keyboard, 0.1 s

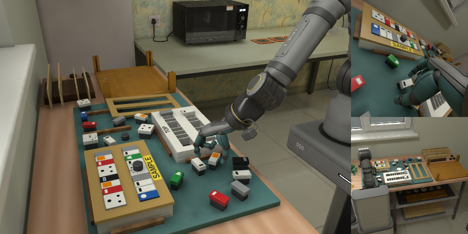R 85 426 605, 0 100 0, -90 0 44, 34, tips 12 7 105, 12 71 105, 6 36 62. Base. Camera 1321, 0 46 89, 100 0 0

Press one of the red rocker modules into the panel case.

> d3 f2 s19 e3
